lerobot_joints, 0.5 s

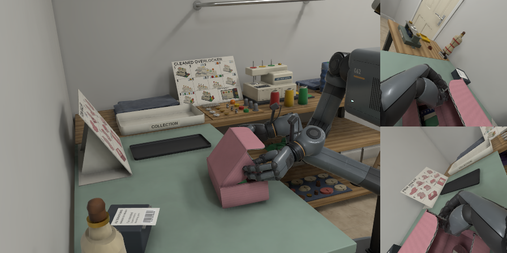R joints 9 13 -41 109 -48 -69 154, 596 -75 127, 89 39 -24, 36 -92 -16, 1, tips 14 40 122, 24 55 124, 6 59 127, -13 42 57. L joints 8 21 -38 113 -41 -68 155, 599 125 121, 88 -39 -26, -35 -92 18, 1, tips 15 -41 122, 24 -58 126, 6 -59 127, -13 -42 57. Torso joints 548. Base. Camera 917 987 581, -16 -93 -33, -98 19 -5
{"right_j1.pos": 9.3, "right_j2.pos": 12.9, "right_j3.pos": -40.8, "right_j4.pos": 108.7, "right_j5.pos": -48.1, "right_j6.pos": -69.4, "right_j7.pos": 154.0, "right_grip.pos": 1, "right_thumb_x.pos": 13.7, "right_thumb_y.pos": 39.8, "right_thumb_z.pos": 121.7, "right_index_x.pos": 24.2, "right_index_y.pos": 54.9, "right_index_z.pos": 124.4, "right_middle_x.pos": 5.6, "right_middle_y.pos": 59.2, "right_middle_z.pos": 126.8, "right_ring_x.pos": -13.5, "right_ring_y.pos": 41.9, "right_ring_z.pos": 56.7, "left_j1.pos": 8.1, "left_j2.pos": 21.2, "left_j3.pos": -38.0, "left_j4.pos": 112.8, "left_j5.pos": -40.9, "left_j6.pos": -68.4, "left_j7.pos": 154.6, "left_grip.pos": 1, "left_thumb_x.pos": 15.5, "left_thumb_y.pos": -41.3, "left_thumb_z.pos": 122.0, "left_index_x.pos": 24.5, "left_index_y.pos": -58.2, "left_index_z.pos": 125.6, "left_middle_x.pos": 5.6, "left_middle_y.pos": -59.3, "left_middle_z.pos": 126.6, "left_ring_x.pos": -13.5, "left_ring_y.pos": -42.0, "left_ring_z.pos": 56.9, "t1.pos": 547.8, "forward.pos": 0.0, "left.pos": 0.0, "turn_left.pos": 0.0}

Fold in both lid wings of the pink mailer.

{"right_j1.pos": 7.8, "right_j2.pos": 14.6, "right_j3.pos": -41.9, "right_j4.pos": 106.7, "right_j5.pos": -49.7, "right_j6.pos": -64.1, "right_j7.pos": 157.7, "right_grip.pos": 0, "right_thumb_x.pos": 21.0, "right_thumb_y.pos": 66.7, "right_thumb_z.pos": 108.7, "right_index_x.pos": 22.9, "right_index_y.pos": 39.0, "right_index_z.pos": 118.0, "right_middle_x.pos": 5.6, "right_middle_y.pos": 38.2, "right_middle_z.pos": 116.0, "right_ring_x.pos": -13.2, "right_ring_y.pos": 41.1, "right_ring_z.pos": 57.2, "left_j1.pos": 5.6, "left_j2.pos": 21.6, "left_j3.pos": -38.2, "left_j4.pos": 111.2, "left_j5.pos": -43.2, "left_j6.pos": -61.8, "left_j7.pos": 156.6, "left_grip.pos": 0, "left_thumb_x.pos": 21.4, "left_thumb_y.pos": -67.5, "left_thumb_z.pos": 108.8, "left_index_x.pos": 22.9, "left_index_y.pos": -38.5, "left_index_z.pos": 118.0, "left_middle_x.pos": 5.6, "left_middle_y.pos": -39.3, "left_middle_z.pos": 116.7, "left_ring_x.pos": -13.2, "left_ring_y.pos": -41.2, "left_ring_z.pos": 57.3, "t1.pos": 547.1, "forward.pos": 0.0, "left.pos": 0.0, "turn_left.pos": 0.0}
